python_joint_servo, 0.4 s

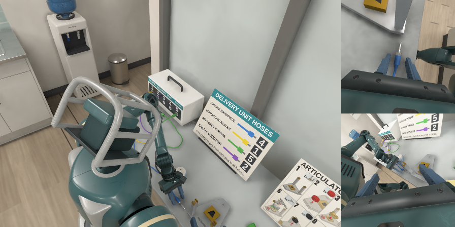R joints -16 31 53 142 -63 98 -9, 254 -250 250, 35 85 -41, 76 -51 -41, 110. L joints 80 28 -116 127 -133 44 30, 282 -24 18, 6 -51 -86, -99 -10 -1, 41. Torso joints 440. Base. Camera -26 -436 1035, 38 63 -68, 87 -50 3
right.servo_j([-0.273, 0.539, 0.929, 2.476, -1.094, 1.703, -0.151])
right.gripper.move(0.110)
left.servo_j([1.401, 0.490, -2.027, 2.218, -2.320, 0.767, 0.525])
left.gripper.move(0.041)
torso.move(0.440)
base.move(0.000, 0.000, 0.000)

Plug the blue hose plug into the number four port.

left.servo_j([1.401, 0.489, -2.026, 2.217, -2.319, 0.767, 0.525])
left.gripper.move(0.001)
